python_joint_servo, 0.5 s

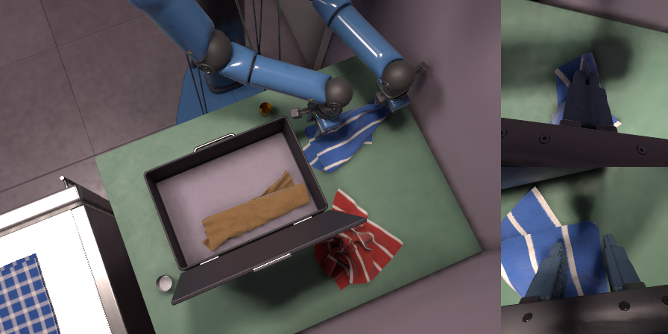R joints -53 17 69 -5 -91 -38, 356 122 47, 2 -12 -99, -100 -2 -2, 43. L joints 15 -8 103 -11 -92 -104, 373 341 72, -1 20 -98, 100 4 0, 3. Torso joints 780. Base. Camera 674 -210 1339, -21 8 -97, 37 93 0
right.servo_j([-0.930, 0.293, 1.208, -0.086, -1.586, -0.657])
right.gripper.move(0.043)
left.servo_j([0.268, -0.142, 1.801, -0.197, -1.609, -1.815])
left.gripper.move(0.003)
torso.move(0.780)
base.move(0.000, 0.000, 0.000)

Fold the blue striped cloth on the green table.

right.servo_j([-0.936, 0.282, 1.181, -0.097, -1.538, -0.644])
right.gripper.move(0.040)
left.gripper.move(0.000)
